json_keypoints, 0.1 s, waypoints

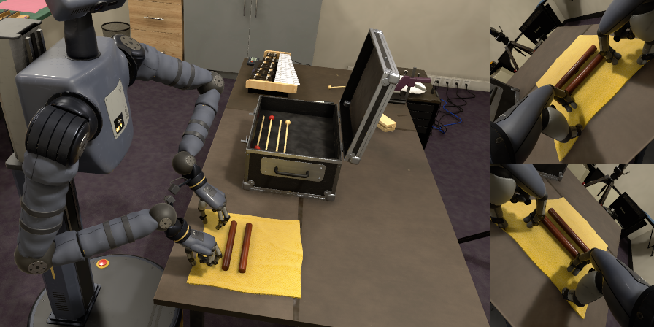R 352 -81 631, 1 0 -100, 97 22 1, 33, tips 15 23 124, 24 71 125, 6 70 125, -10 40 66, -21 39 60. L 359 89 631, 2 -1 -100, -96 29 -2, 33, tips 15 -23 125, 24 -70 125, 6 -70 126, -10 -40 66, -21 -39 60. Base. Camera 477 -980 1608, -2 82 -57, 100 7 6
{"right": {"points": [350.4, -81.4, 750.9, 326.5, -86.9, 630.5, 377.8, -75.2, 631.3], "thumb": [15.0, 23.0, 124.5], "index": [23.7, 70.8, 125.2], "middle": [6.0, 70.4, 125.4], "ring": [-10.3, 40.0, 66.3], "little": [-21.0, 39.0, 59.6]}, "left": {"points": [357.4, 89.4, 750.7, 334.0, 96.4, 630.3, 384.4, 80.8, 631.1], "thumb": [15.3, -22.6, 124.8], "index": [23.7, -70.3, 125.3], "middle": [6.1, -70.4, 125.6], "ring": [-9.9, -39.9, 66.0], "little": [-21.0, -39.3, 59.5]}, "base": [0.0, 0.0, 0.000]}

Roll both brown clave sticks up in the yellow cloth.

{"right": {"points": [351.2, -81.4, 745.8, 330.1, -86.1, 625.5, 375.8, -75.7, 626.1], "thumb": [15.0, 27.0, 124.0], "index": [23.7, 69.3, 125.2], "middle": [6.0, 67.9, 124.9], "ring": [-10.1, 40.2, 65.9], "little": [-20.6, 39.0, 59.6]}, "left": {"points": [357.4, 89.4, 745.9, 337.3, 95.3, 625.6, 381.1, 81.8, 626.3], "thumb": [15.3, -27.6, 124.3], "index": [23.7, -67.8, 125.3], "middle": [6.1, -67.4, 125.1], "ring": [-9.9, -39.8, 66.0], "little": [-21.3, -39.3, 58.9]}, "base": [0.1, 0.0, -0.001]}
